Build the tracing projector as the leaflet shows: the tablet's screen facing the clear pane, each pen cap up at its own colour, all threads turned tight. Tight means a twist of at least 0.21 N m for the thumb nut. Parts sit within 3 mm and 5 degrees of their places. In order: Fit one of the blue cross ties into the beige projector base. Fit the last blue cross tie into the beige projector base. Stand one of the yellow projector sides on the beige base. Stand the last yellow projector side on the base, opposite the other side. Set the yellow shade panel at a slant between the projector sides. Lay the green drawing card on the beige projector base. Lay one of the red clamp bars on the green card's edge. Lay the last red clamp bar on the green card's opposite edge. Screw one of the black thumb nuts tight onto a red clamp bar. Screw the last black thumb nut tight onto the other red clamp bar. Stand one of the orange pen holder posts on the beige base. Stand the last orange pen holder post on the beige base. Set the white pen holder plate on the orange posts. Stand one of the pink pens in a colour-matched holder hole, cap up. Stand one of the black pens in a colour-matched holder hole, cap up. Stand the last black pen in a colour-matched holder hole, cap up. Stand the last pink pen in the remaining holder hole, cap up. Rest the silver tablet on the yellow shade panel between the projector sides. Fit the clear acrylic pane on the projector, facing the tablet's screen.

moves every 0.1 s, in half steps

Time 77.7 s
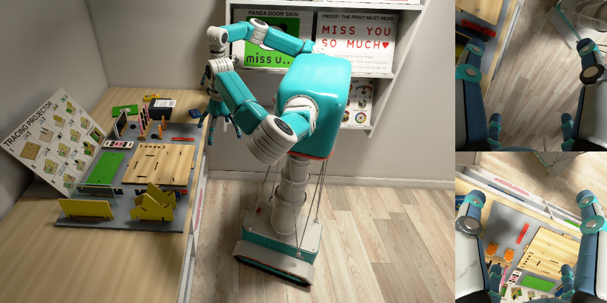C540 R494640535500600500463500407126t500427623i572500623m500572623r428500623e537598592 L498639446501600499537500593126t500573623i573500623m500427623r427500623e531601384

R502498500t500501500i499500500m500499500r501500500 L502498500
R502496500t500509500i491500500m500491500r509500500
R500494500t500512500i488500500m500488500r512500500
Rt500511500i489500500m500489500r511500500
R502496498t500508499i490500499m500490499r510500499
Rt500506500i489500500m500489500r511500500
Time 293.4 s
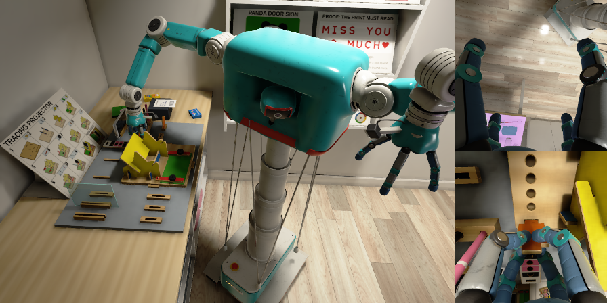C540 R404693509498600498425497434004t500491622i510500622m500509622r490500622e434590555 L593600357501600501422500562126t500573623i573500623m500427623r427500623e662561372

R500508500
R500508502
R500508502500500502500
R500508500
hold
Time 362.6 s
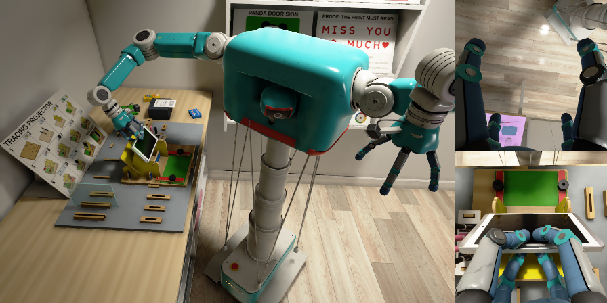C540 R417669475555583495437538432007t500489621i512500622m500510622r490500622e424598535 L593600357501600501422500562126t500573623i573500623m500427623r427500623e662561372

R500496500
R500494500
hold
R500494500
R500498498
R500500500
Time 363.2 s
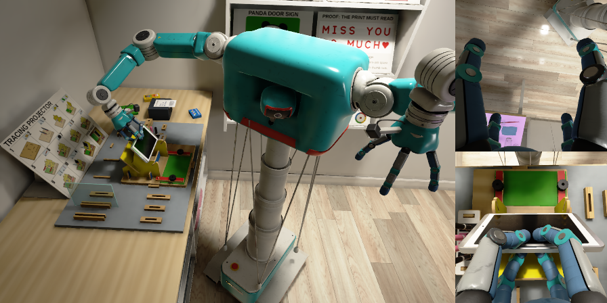C540 R417669475555583495437538432007t500489621i512500622m500510622r490500622e424598534 L593600357501600501422500562126t500573623i573500623m500427623r427500623e662561372

R502500500i460501458m501461459r537501463
Rm501461459r537501463
Rm501461459r537501463
Rm501461459r537501463
R500500502t500521485i466501471m501467472r531501474
Rt500508496i486500493m501487493r512500494
Rt500499500i501500500m500501500r499500500
Rt500498500i502500500m500502500r498500500
Rt500497500i503500500m500503500r497500500
Rt500497500i504500500m500504500r496500500
Rt500494500i506500500m500508500r493500500
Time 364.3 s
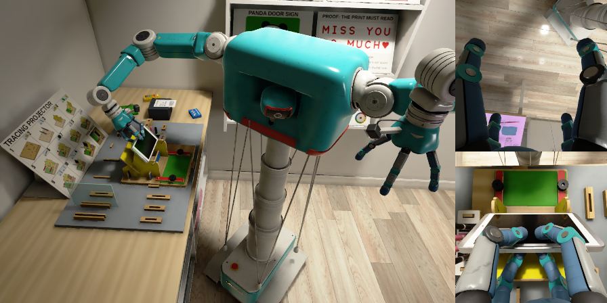C540 R417669475555583495437538432016t500484622i516500623m500514623r486500622e424598534 L593600357501600501422500562126t500573623i573500623m500427623r427500623e662561372

Rt500493500i506500500m500508500r493500500
Rt500494500i504500500m500505500
Rt500498501r498500501
Rt500501501r499500501
Ri500500501
hold
Ri499500500
hold
R498494500t500498500i501500500m500502501r499500500
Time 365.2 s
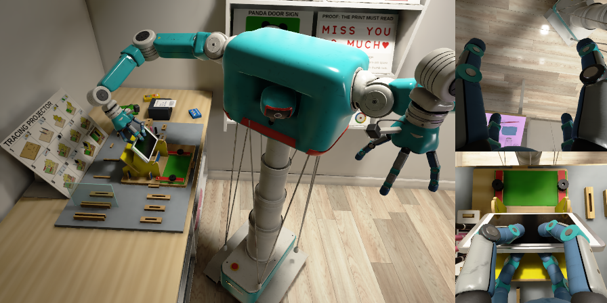C540 R417669475555583495437538432026t500480623i520500623m500520623r480500623e424598534 L593600357501600501422500562126t500573623i573500623m500427623r427500623e662561372

R486474502m500502500
R472452501502502502500
R463444488507512509500i501500500r499500500
R463444469514522518500
R462446445521536529500
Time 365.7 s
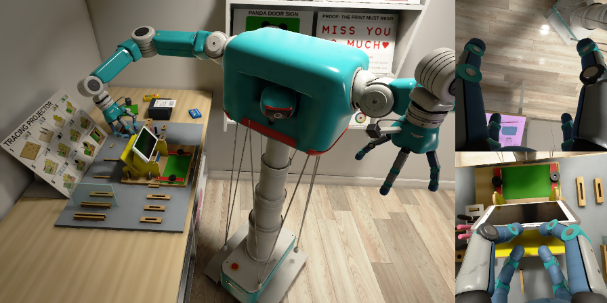C540 R409659472549587495429537440030t500478623i522500623m500522623r478500623e423593533 L593600358501600501422500562126t500573623i573500623m500427623r427500623e662561372

R461450425524548537500
R466460417524556539500
R472470414519560541500
R476480415513560542500
R478488415509560543500e490494436
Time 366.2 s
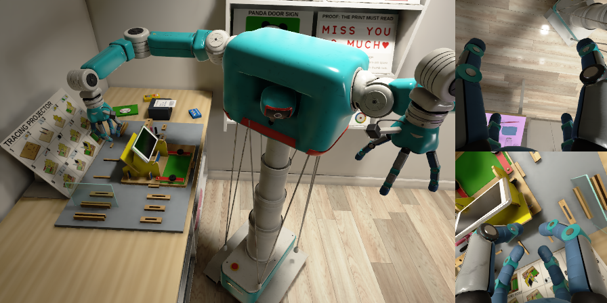C540 R400650450514599497401513490030t500478623i522500623m500522623r478500623e419591519 L593600357501600501422500562126t500573623i573500623m500427623r427500623e662561372

R482498415505562543500e492500431
R486508414499562544500e496516429
R490524418493560543500e501530428
R489540424489560543500e505534424
R490562434485558542500
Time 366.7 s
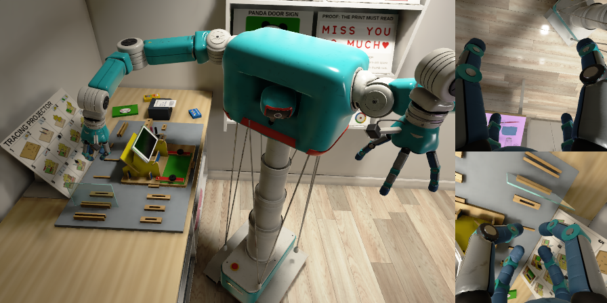C540 R394655428474596500414477545030t500478623i522500623m500522623r478500623e418596499 L593600357501600501422500562126t500573623i573500623m500427623r427500623e662561372

R489576444481554542500
R484580466482542534500
R479570487487526523500
R486542500493514511500
R496514502
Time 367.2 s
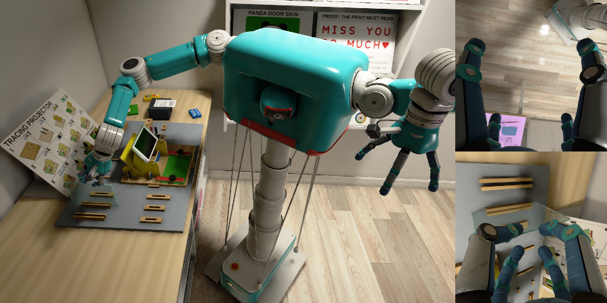C540 R389673419450587502441465573030t500478623i522500623m500522623r478500623e422608489 L593600357501600501422500562126t500573623i573500623m500427623r427500623e662561372

hold
hold
R497506510t500504500i495500500m500497500r504500500
R492516517496498500500t500505500m500496500r505500500
R486526512t500505500i494500500m500496500r505500500
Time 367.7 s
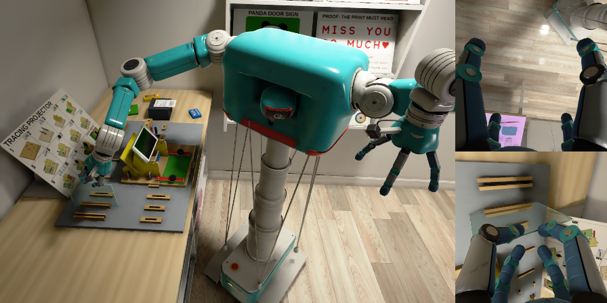C540 R389675421450587500441466573026t500481623i519500623m500520623r481500623e422609490 L593600357501600501422500562126t500573623i573500623m500427623r427500623e662561372

R483530506t500505500i494500500m500496500r505500500
R482530502t500505500i494500500m500496500r505500500
R484526500t500505500i494500500m500496500r505500500
R490520501t500505500i494500500m500495500r506500500
R494512503t500505500i494500500m500495500r506500500
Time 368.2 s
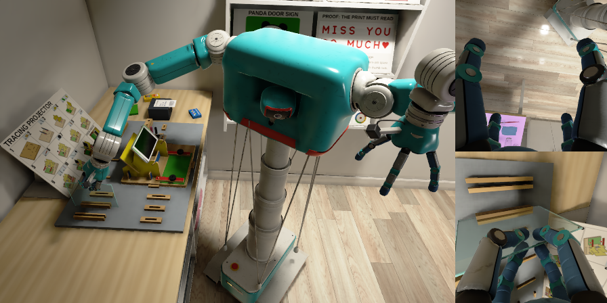C540 R384682421450587500441466574013t500488623i511500624m500515623r487500624e424613489 L593600357501600501422500562126t500573623i573500623m500427623r427500623e662561372

R498504502500500500500t500505500i494500499m500495500r506500500
Rt500505500i493500499m500495500r502500499
R500498500t500500499i499500499m500495500r501500499
Rt500506496i490500494m500492495r511500494
Rt500516489i476500483m500478485r525500484
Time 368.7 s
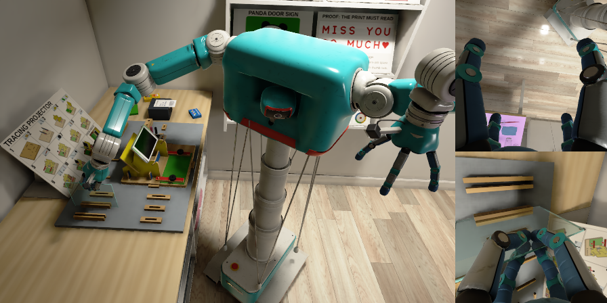C540 R384683421450587500441466573004t500492623i508500624m500510623r491500623e424614489 L593600357501600501422500562126t500573623i573500623m500427623r427500623e662561372

Rt500524482i466500471m500469473r535500472
Rt500525481i465500468m500468472r535500469
Ri466500469m500469473r534500470
Rt500523482
hold
hold
R502494500
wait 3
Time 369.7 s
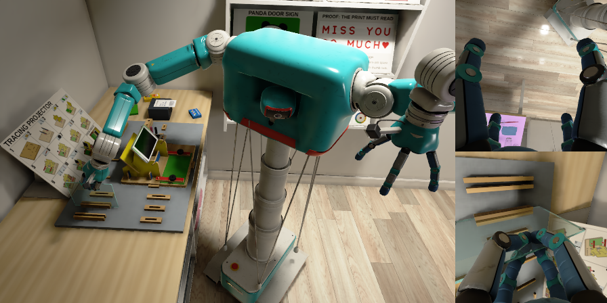C540 R384683421450587500441466573001t500493622i507500623m500508622r492500623e424614489 L593600357501600501422500562126t500573623i573500623m500427623r427500623e662561372

R500468500e494478503
R502438500504496500500
R508422499518476500500
R518422500532456500500
R529424497542444499500
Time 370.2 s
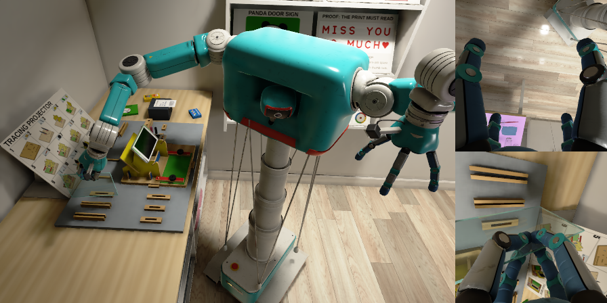C540 R386669421450586502430458558001t500493622i507500623m500508622r493500623e421605490 L593600357501600501422500562126t500573623i573500623m500427623r427500623e662561372

R539434497546442500500
R547442498547440498500
R553452498547440496500e499456478
R554460500547442496500e501460478
R556462503547442494500
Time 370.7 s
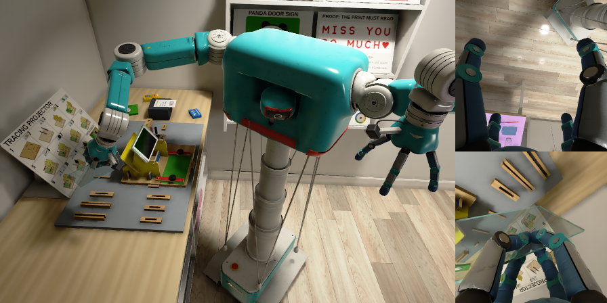C540 R398655421448585511414449492001t500493622i507500623m500508622r493500623e421593485 L593600357501600501422500562126t500573623i573500623m500427623r427500623e662561373

R558468503547442492500
R560474505547442492500t500523483i466499468r533499471
R559478509548442490500
R557482511548444488500
R557484513548444488500
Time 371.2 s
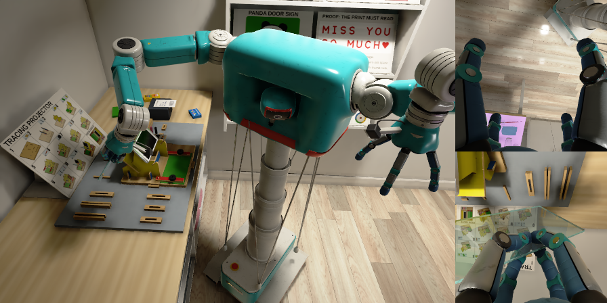C540 R414649422448583519433474430001t500494622i507500623m500508622r493500623e422588480 L593600357501600501422500562126t500573623i573500623m500427623r427500623e662561373

R559488515548442488500e509480477
R558490519548442486500e514462469
R556492521548444484500e516450468
R553496525548446484500e515460472
R553496527549446482500e518466470
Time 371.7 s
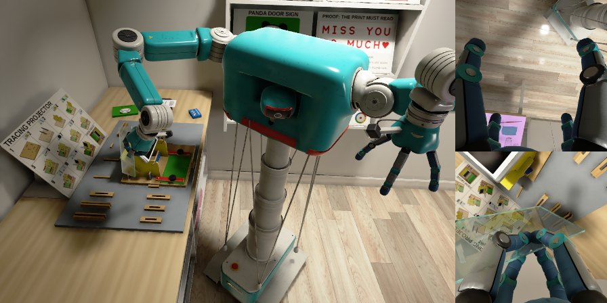C540 R428647428446580527479518404001t500493622i507500623m500508622r493500623e425578473 L593600357501600501422500562126t500573623i573500623m500427623r427500623e662561372

R553502531549446480500e517474472
R551502532549446480500e517476474
R548506536549446478500i466499468m501469473r533499471e519476472
R544506539549448478500i466499468m501469473r533499471e517484476
R541508541549448476500i466499468m501469473r533499471e510498483
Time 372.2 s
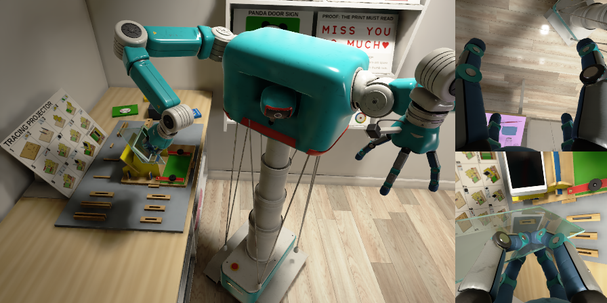C540 R441649437445576535532558425001t500493622i507500623m500508622r493500623e430572466 L593600357501600501422500562126t500573623i573500623m500427623r427500623e662561372

R541512545549448476500i466499468m501469473r533499471e506510487
R539514547549450474500i466499468m501469473r533499471e515496478
R534516550549450474500i466499468m501469473r533499471e517492476
R532516552548450473500i466499468m501469473r533498471e510504483
R528518556550452472500i466499468m501469473r533498471
